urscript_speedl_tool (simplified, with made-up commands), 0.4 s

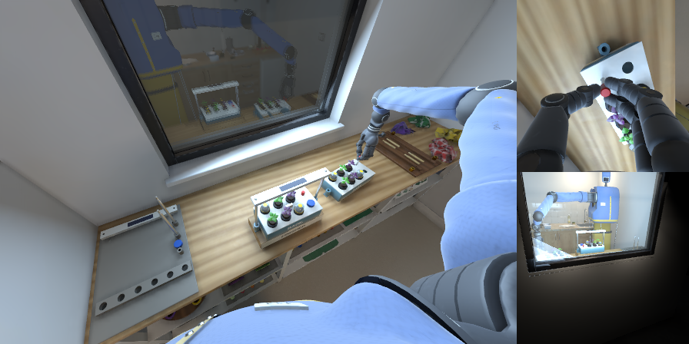R 611 739 803, 1 100 -6, 6 -6 -100, 4, tips 0 -14 176, 15 12 178, -15 13 177. Base. Camera 884, 0 74 67, 100 1 0

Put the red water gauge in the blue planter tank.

speedl(in_tool([-0.002, -0.006, 0.079, 0.00, 0.00, 0.00]), a=5)
rq_move(255)
set_thumb([0.000, 0.000, 0.000])
set_index([0.000, 0.000, 0.000])
set_middle([0.000, 0.000, 0.000])
set_base([0.000, 0.000, 0.000])
